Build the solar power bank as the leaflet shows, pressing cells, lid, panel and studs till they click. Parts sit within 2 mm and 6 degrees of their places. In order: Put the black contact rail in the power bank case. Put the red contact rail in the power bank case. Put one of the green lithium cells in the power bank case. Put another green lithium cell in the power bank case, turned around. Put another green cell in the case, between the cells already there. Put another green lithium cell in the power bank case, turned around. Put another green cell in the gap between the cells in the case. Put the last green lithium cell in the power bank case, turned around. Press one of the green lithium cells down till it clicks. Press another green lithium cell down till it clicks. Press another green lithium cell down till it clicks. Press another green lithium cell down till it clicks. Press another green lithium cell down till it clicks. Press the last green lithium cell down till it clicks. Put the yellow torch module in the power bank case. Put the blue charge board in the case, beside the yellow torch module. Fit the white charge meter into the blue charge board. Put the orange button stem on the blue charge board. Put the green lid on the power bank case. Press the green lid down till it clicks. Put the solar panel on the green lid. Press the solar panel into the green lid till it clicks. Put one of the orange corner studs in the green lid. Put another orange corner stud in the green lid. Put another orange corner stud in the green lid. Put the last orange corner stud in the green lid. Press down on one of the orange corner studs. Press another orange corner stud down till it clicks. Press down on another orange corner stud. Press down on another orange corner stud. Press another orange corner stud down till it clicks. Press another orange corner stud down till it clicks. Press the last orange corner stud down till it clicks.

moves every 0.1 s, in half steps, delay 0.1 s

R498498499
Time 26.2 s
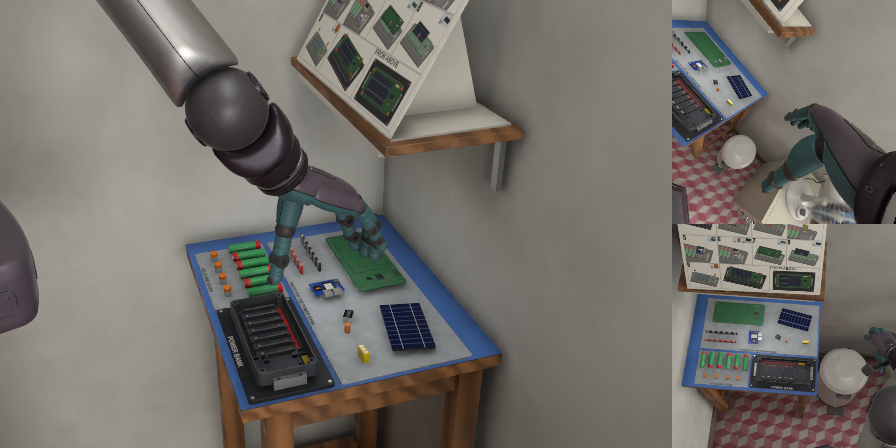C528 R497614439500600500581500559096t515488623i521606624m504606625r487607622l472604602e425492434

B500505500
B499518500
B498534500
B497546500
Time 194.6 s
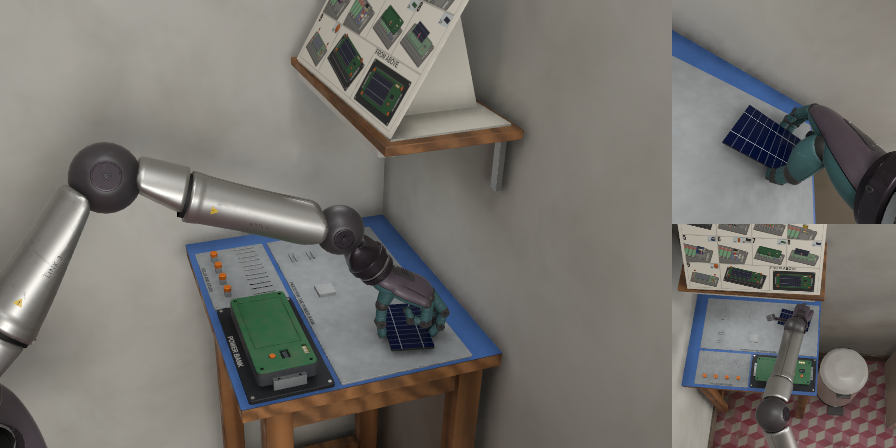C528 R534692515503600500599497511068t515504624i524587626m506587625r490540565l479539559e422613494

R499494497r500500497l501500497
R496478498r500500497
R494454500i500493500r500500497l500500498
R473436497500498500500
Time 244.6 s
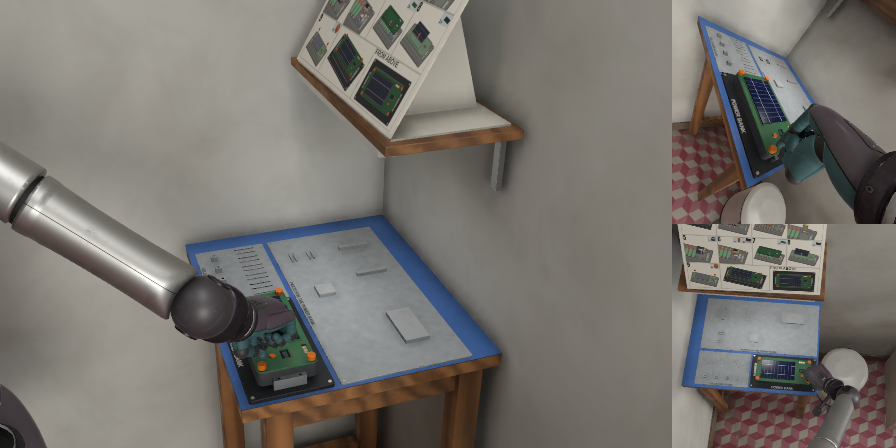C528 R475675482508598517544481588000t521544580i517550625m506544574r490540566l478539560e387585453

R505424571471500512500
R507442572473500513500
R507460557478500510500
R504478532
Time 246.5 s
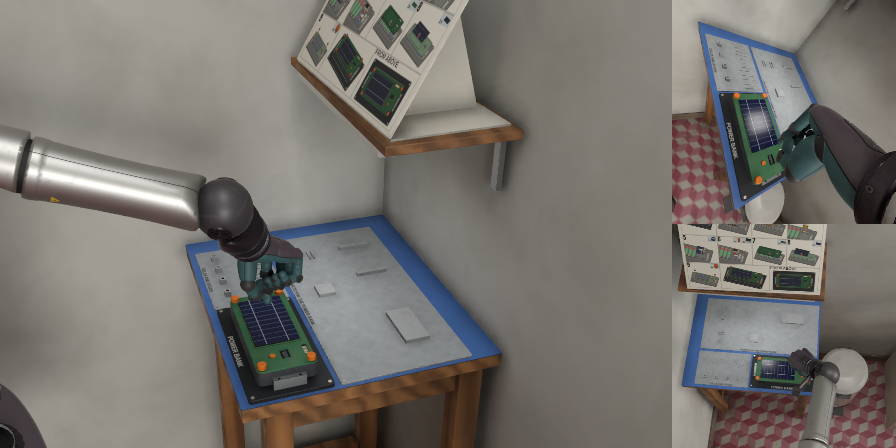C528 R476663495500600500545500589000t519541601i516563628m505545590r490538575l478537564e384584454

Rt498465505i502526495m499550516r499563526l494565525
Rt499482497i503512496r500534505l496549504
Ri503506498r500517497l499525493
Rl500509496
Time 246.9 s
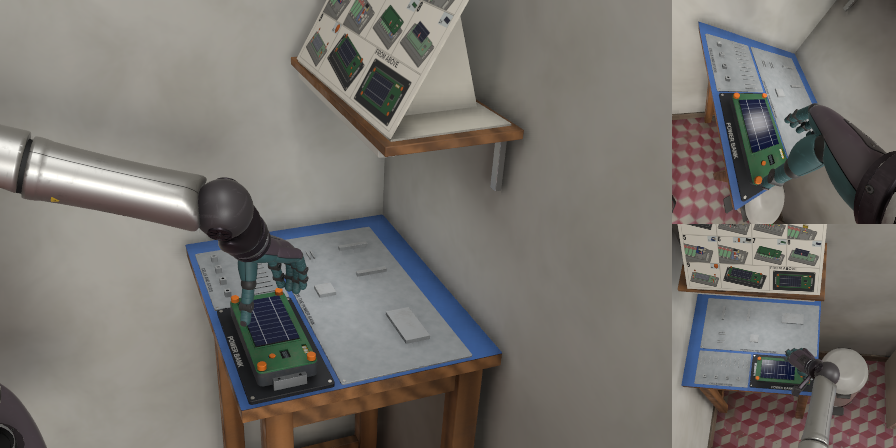C528 R476663495500600500545500589096t516490624i520604624m503605626r488600623l472599605e384584454

hold
hold
Rr500501500
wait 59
Rt509502501i500502499m501502500
Rt537527501i501511495m501512498r499504499l499502499
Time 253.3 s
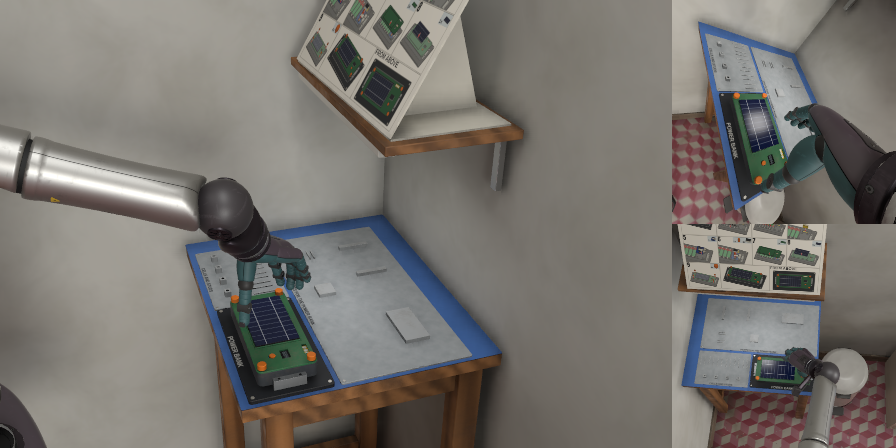C528 R476663495500600500545500589096t518488623i521607624m504606626r488607621l472603603e384584454

Rt557558487i503526485m500526493r498514494l497504498
Rt547583466i505531478m500536484r497525487l493510493
Rt507586454i504520483m500529483r496527484l490515487
Rt482560464i502509491m500517488r497517488l491516484
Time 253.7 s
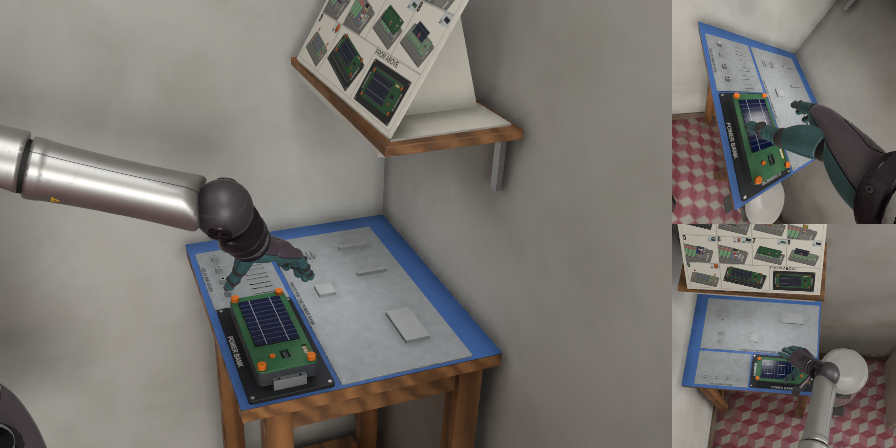C528 R476663495500600500545500589064t580558602i525636606m504640614r485628612l467610598e384584454

Rt483527483m500510491r498508493
Rt489508497i498495505m500502498l498504494
Rt496493506i492471521m499471518r500487509l499500500
Rt491479512i490439527m500419515r503441517l503471516
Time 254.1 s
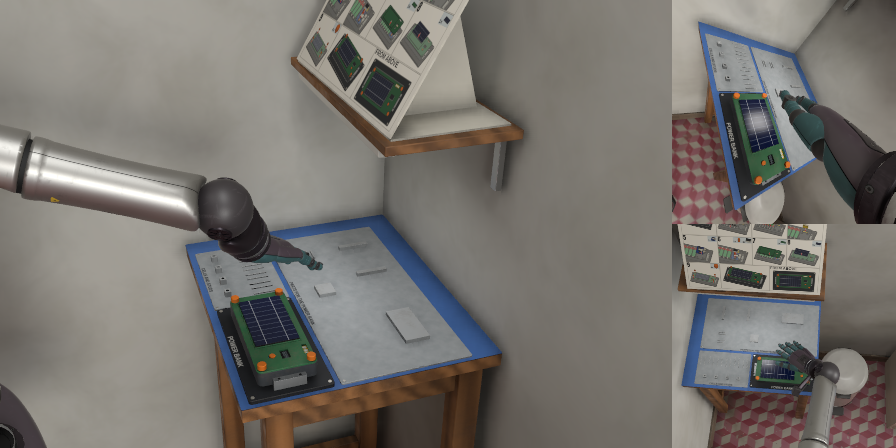C528 R476663495500600500545500589028t560600577i525636605m504650606r483640603l461621588e384584454

Rt482464510i494421516m502404480r506408489l512432507
Rt471457499i499439503m503431451r507423455l516424476
Rt473465495r502463453l510452458
Rt482478494r501494474l507487467
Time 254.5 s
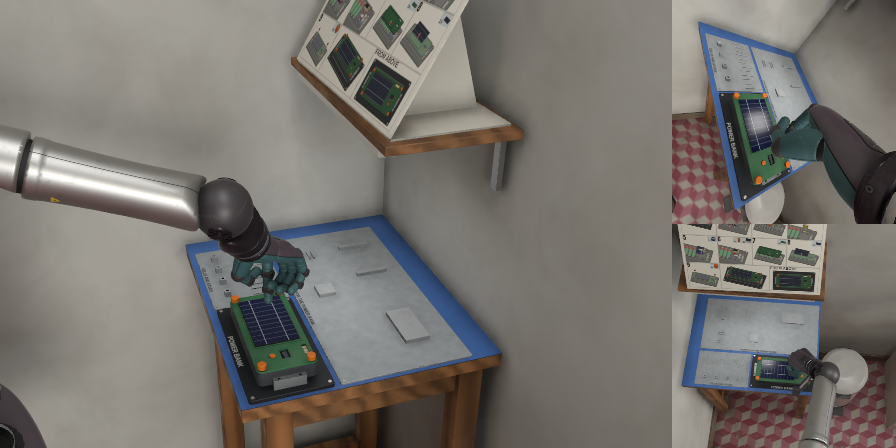C528 R476663494500600500545500589000t530554585i517551625m506545580r489540576l475539574e384584454

Rt492491497i500497499m500499495r501499493
Rr500500495l501500496
R497500486505500498500t498499498l500500498
R496500468511500494500
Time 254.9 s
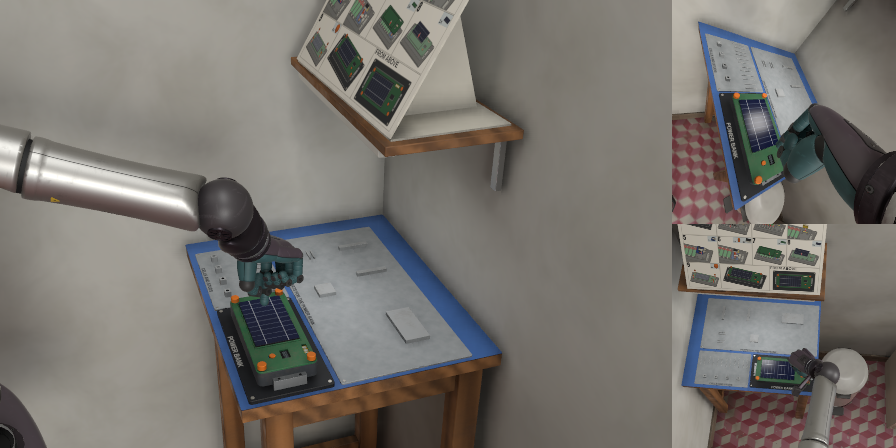C528 R476663494500600500545499589000t522545582i517548625m506544575r490540567l478538560e384584454

R494514441522502490500
R492534421530502486500
R493562423528502486500
R494582446520500489500
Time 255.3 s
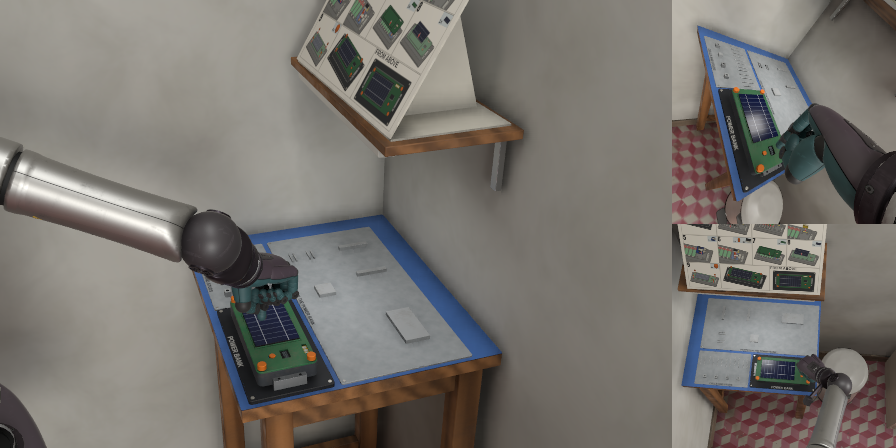C528 R475667486506599512545487588000t521544580i517548625m506544575r490540566l477538560e383584452

R497580471
R499564487e539508525
R500556494
R498562499
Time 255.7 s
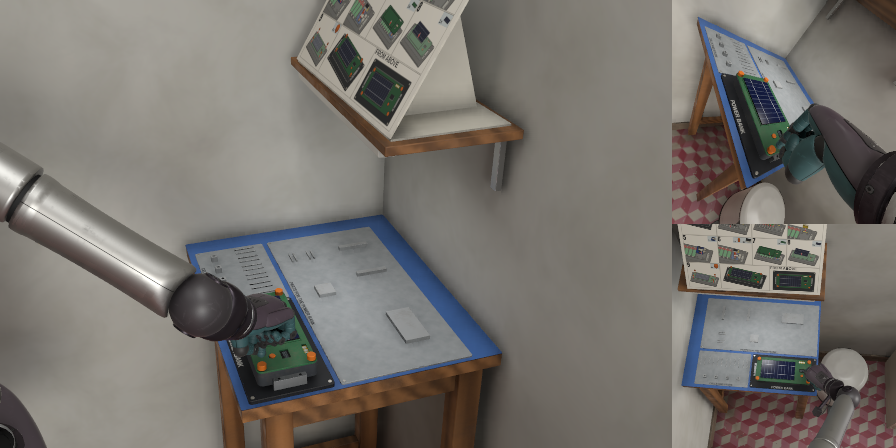C528 R475679481509598518544479587000t521544580i517548625m506544575r490540566l477538560e388585454

R498552499
R497542497i500499500
hold
Ri500501500
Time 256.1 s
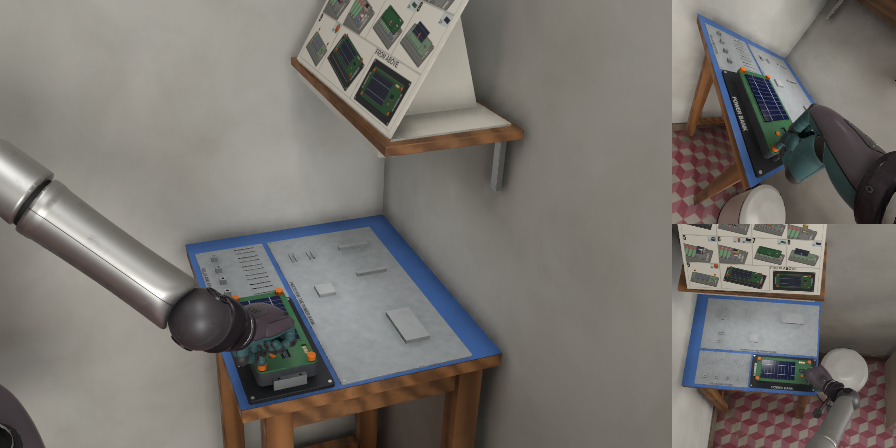C528 R475682481511597520544477587000t521544580i517547624m506544575r490540566l477538560e392585456

hold
hold
R498514499i500502501
R497490501i499503501
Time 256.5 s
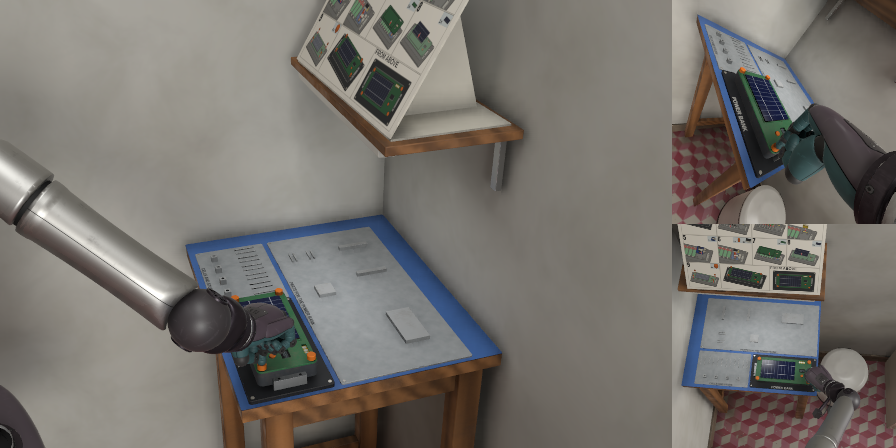C528 R475682481511597521544477587000t521544580i517548624m506544575r490540566l477538560e392586456

R491480522i500502501
R485474548i500499500
R474474578
R465484600i500499500
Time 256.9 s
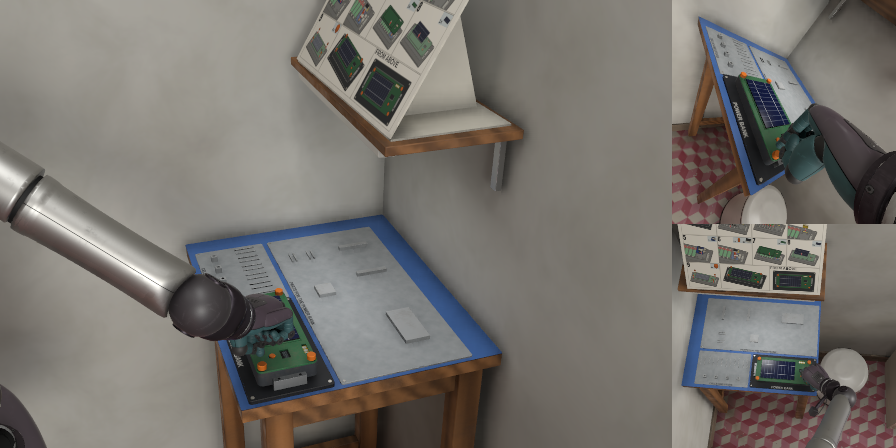C528 R474679485509598518544479587000t521544580i517548625m506544575r490540566l477538560e388585455

R459492615
R459496619
R458498621
R459500619
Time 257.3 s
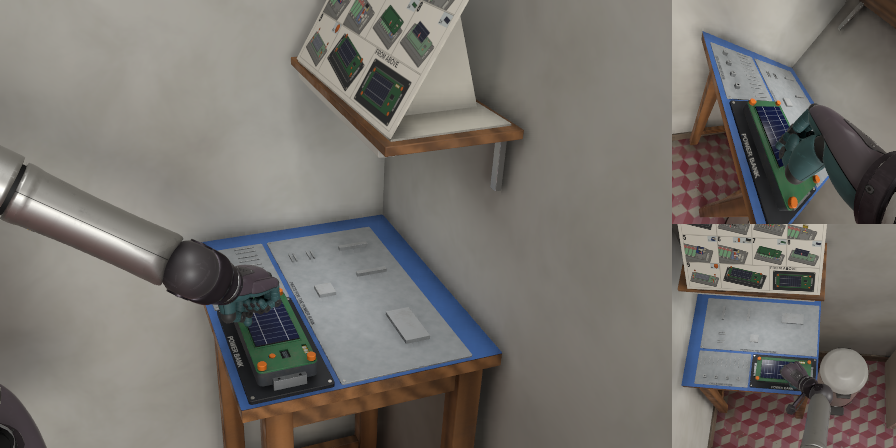C528 R468678504509598518544480588000t521544580i517547624m506544575r490540566l477538560e383584453

R460502613
R464504602
R472510577
R482518549
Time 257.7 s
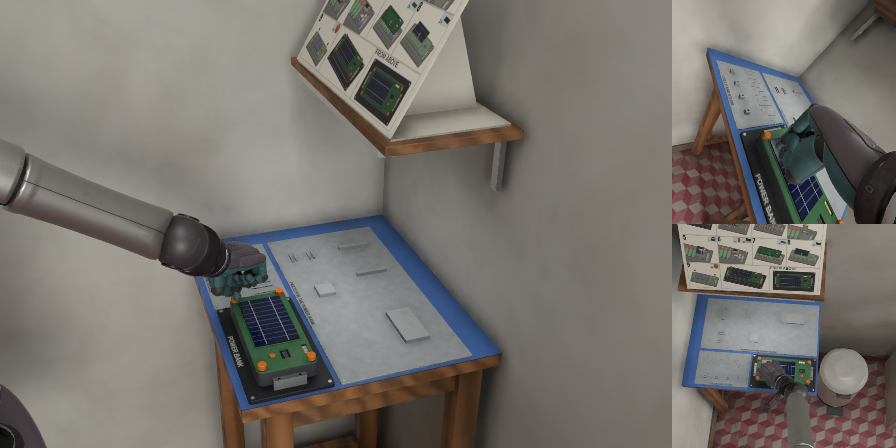C528 R461679524509598518544480588000t521544580i517547624m506544575r490540566l477538560e383584455

R490536524
R496552509
R500544500
R498540495i500502501
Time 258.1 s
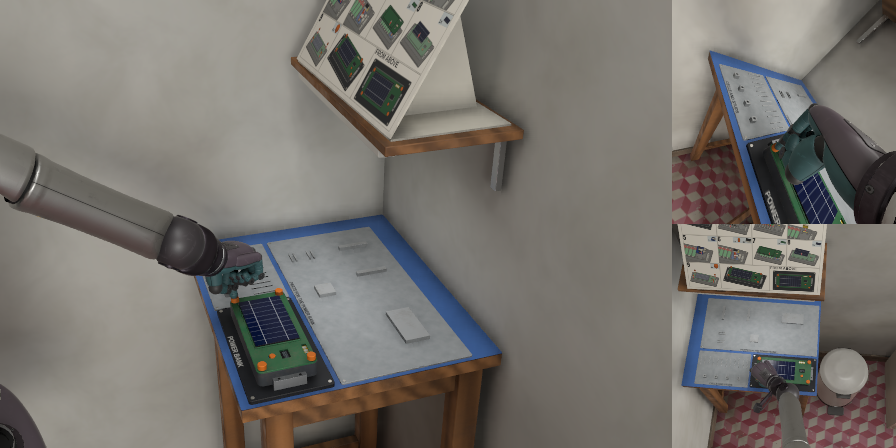C528 R460682527510598520544478587000t521544580i518545623m506544575r490540566l477538560e385585457

hold
hold
Ri499503501
Ri499504501
R497520497
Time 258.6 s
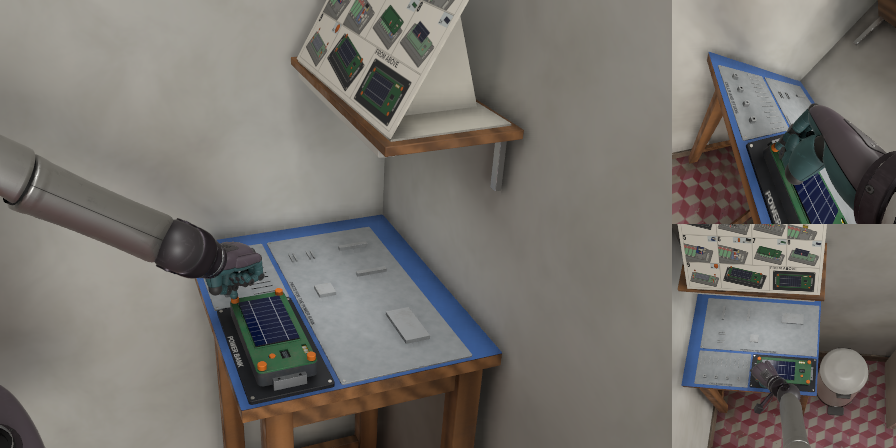C528 R460682527510597521544477587000t521544580i518546624m506544575r490540566l477538560e385585457

R499488497i499505502
R502456496494500504500i499502501
R508428492492500503500i499502501
R523410477486500507500i500499500
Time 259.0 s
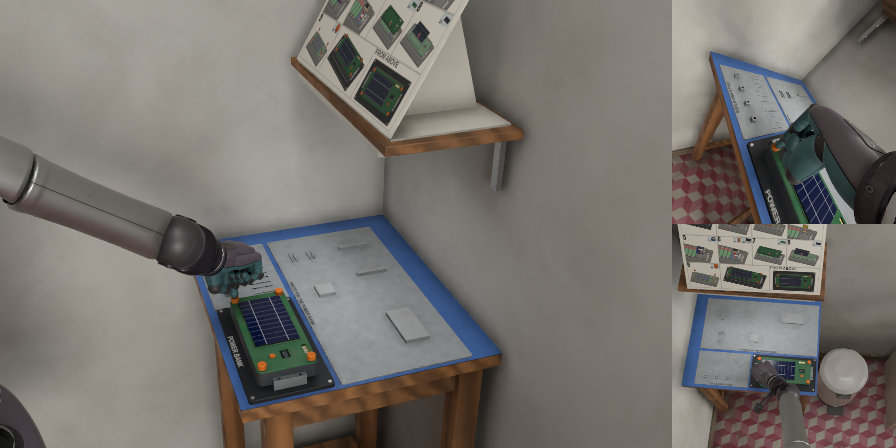C528 R460679527509598518544480587000t521544580i517550625m506544575r490540566l477538560e382584455

R540418456476500512500
R547434448470502514500i500498500
R541454452473502513500
R527472466481502509500
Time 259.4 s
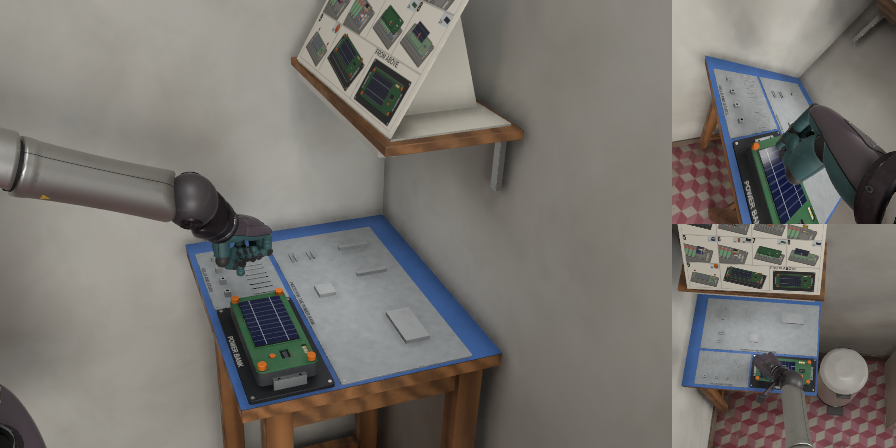C528 R465667522504600508544491589000t521544580i517549625m506544575r490540566l477538560e382584454

R515486480
hold
hold
hold
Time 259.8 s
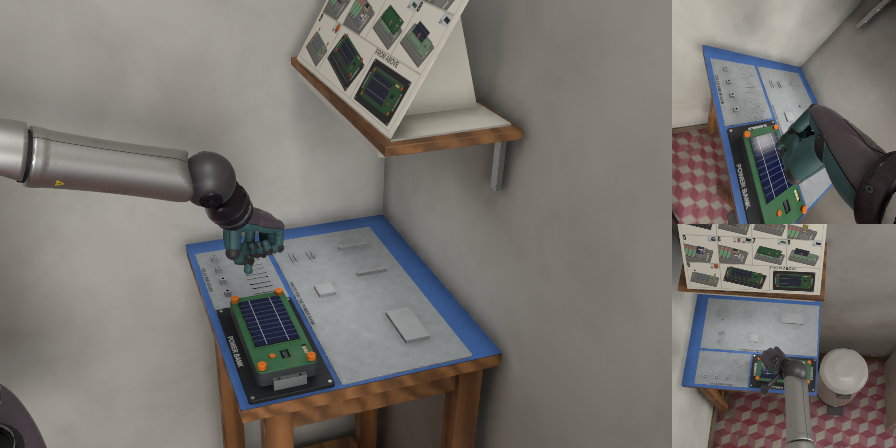C528 R468664518500600500545500589000t521544580i517547624m506544575r490540566l477538560e383584455

hold
Rt500500502i499504501
Rt500499515i498518504m499501511r500499505l501500501
Rt497483537i499537504m498513533r500501524l501498514
Rt495455540i502549500m498544546r498527550l499510538
Rt495449525i503538498m499557536r498555549l494543546
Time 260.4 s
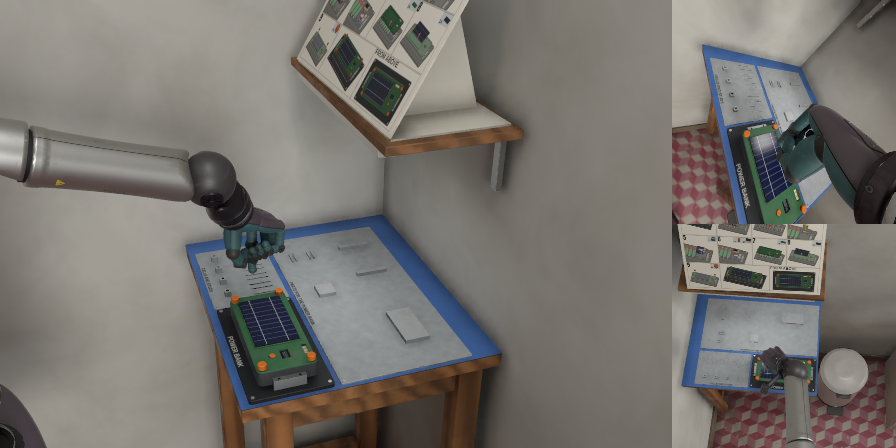C528 R468664518500600500545500589009t519536609i516571629m505550600r490539584l479536570e383584455

Rt498463506i502526495m500540515r498563526l493562527
Rt499483498i503513496m500522501r500535505l497549504
Rt500493498m500510499r500517497l500523494
Rt500497499l500510495
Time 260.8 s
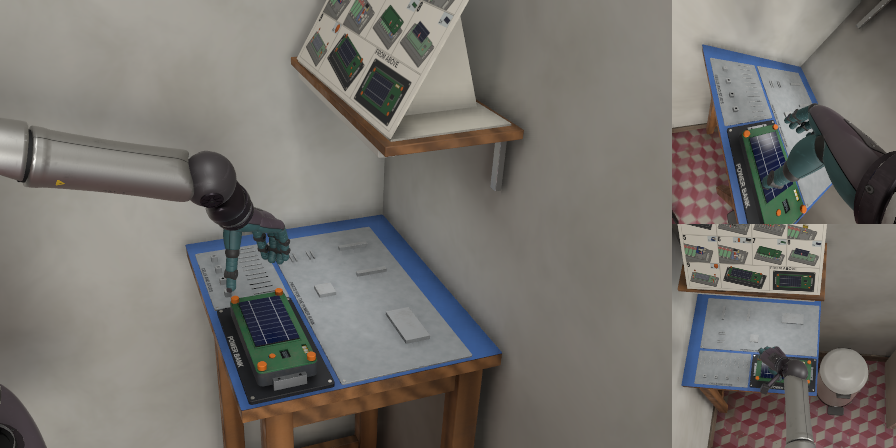C528 R468664518500600500545500589096t515491624i519603625m504600626r487600623l472594607e383584455

Ri501501500r500505499
hold
hold
hold
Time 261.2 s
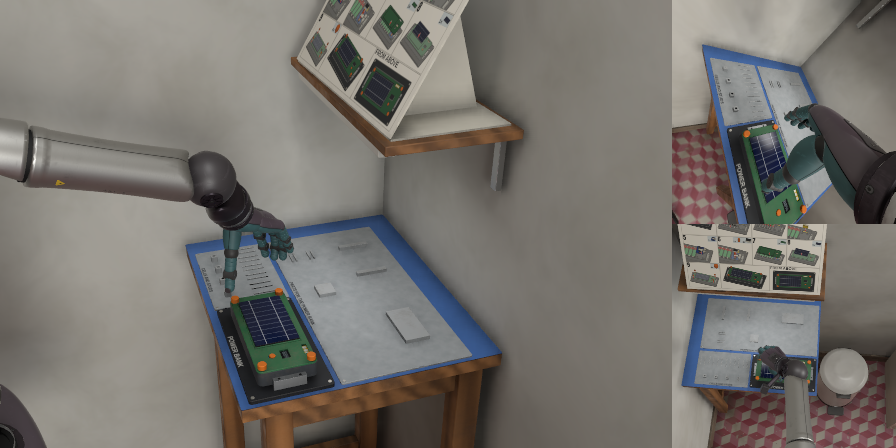C528 R468664518500600500545500589096t515488623i521606624m504606625r487607622l472604602e383584455

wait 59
Rt505503501i500503499m500501500
Rt532522502i501511495m500508499r500503499
Rt555552490i503526485m500521495r499512496l498504497
Rt552578470i505531478m500535486r497524488l495507495
Rt516586454i504521483m500534481r496527484l491515488
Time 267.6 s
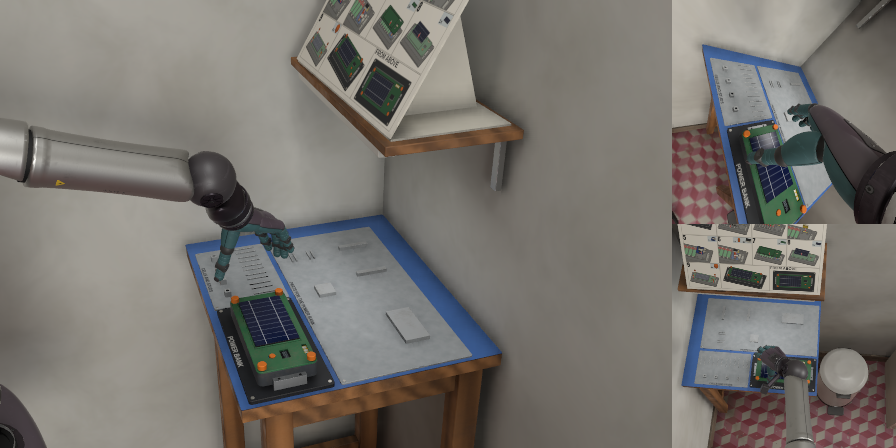C528 R468664518500600500545500589078t573537613i524631610m504630620r486621616l470606601e383584455

Rt484566462i502509490m500519487l491515487
Ri501503496m500509491r498510492l493511489
Rt489510494i499498502m500503497r499504496l497505494
Rt496495505i493476519m500479514r500493505l499501498
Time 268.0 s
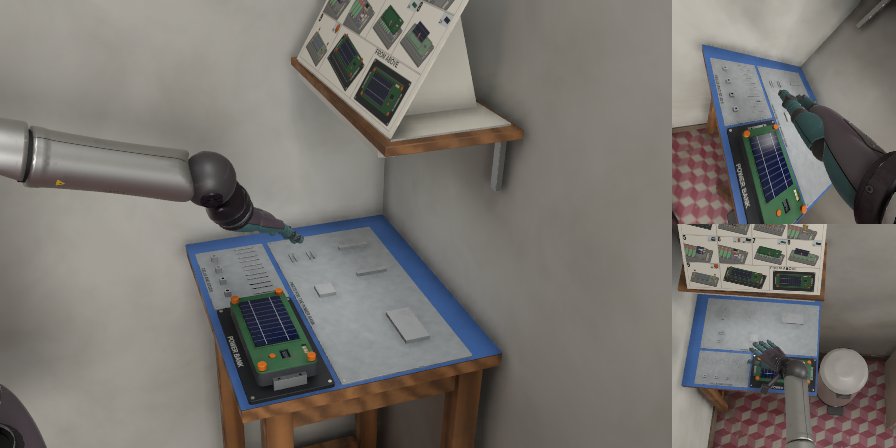C528 R468664518500600500545500589028t559602575i526640601m504651604r483640603l461620589e383584455

Rt494480512i490443528m500431519r502451518l502479514
Rt484466512i493422519m501402486r505411497l510440512
Rt473458502i498435505m502424457r506417459l516423481
Rt473464494i501462496m501466458r506455451l511447458
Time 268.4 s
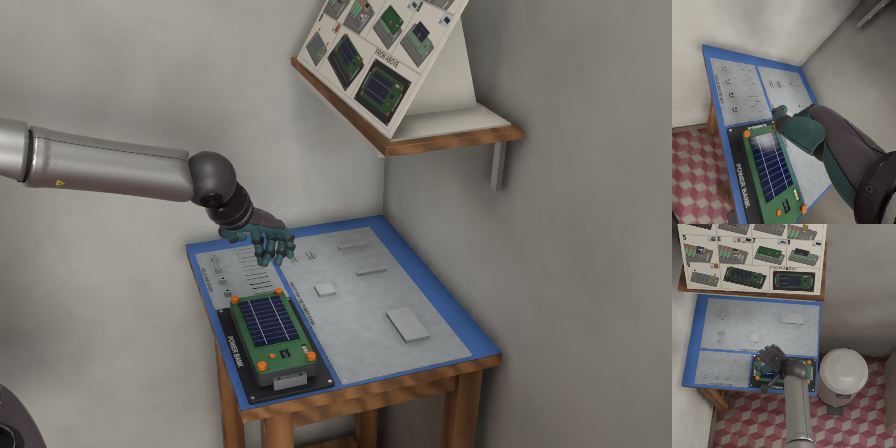C528 R468664518500600500545500589000t542569588i516561628m505551598r488550600l469557599e383584455

Rt480476493i501488497l509482465
Rt490488497i500497499l503498486
Rt496498497i500497499m501500495r500500494l501500494
R506500492501500498500t499500498
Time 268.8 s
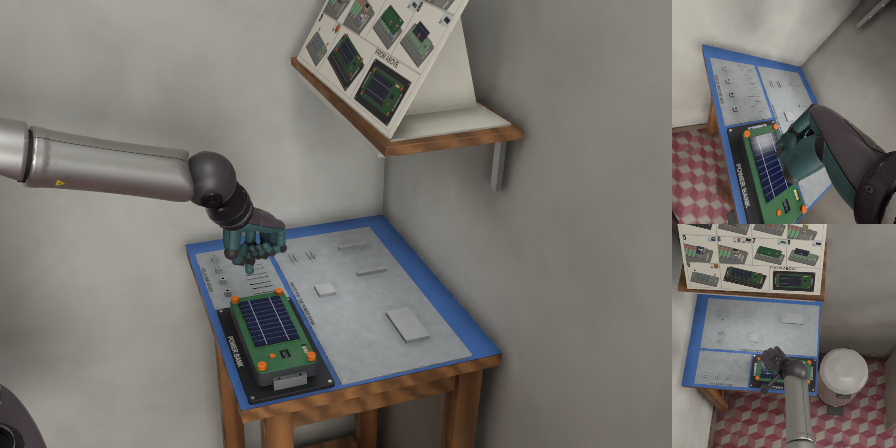C528 R468664518500600500545500589000t523544582i517548625m506543578r490540570l478538563e383584455

R515502480505500498500t499500498m500500497
R530508458511500494500
R549516434519500491500t499500499
R564520414524500488500i500501500
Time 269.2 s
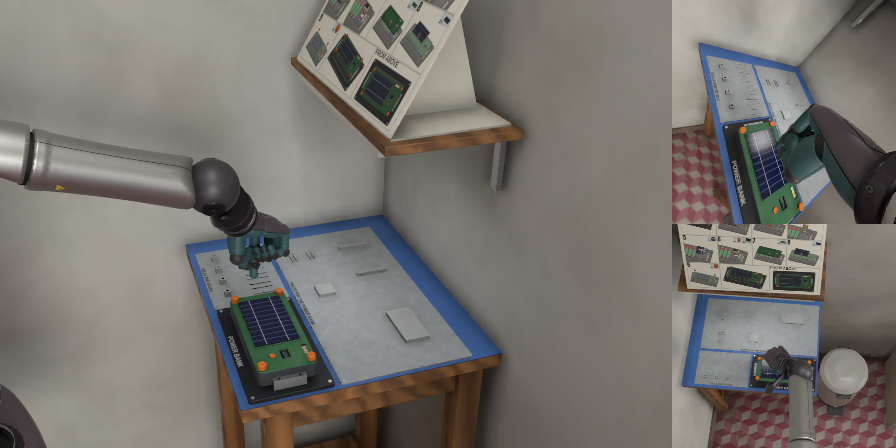C528 R471664514502600504545496589000t522544581i517547624m506544575r490540566l478539560e384584455

R572524404528500486500t499500500
R576526401528500484500e554510520
R576530400528500484500i500502501
R571538408526500485500i500502501
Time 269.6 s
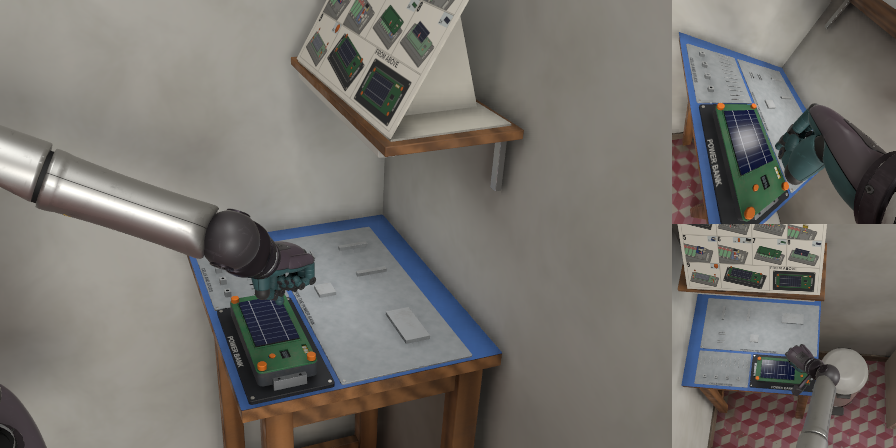C528 R483669500509598519544479587000t521544580i518546624m506543575r490540566l478539560e389585457

R558552422522500488500
R541556443516500492500
R523552466
R509536484
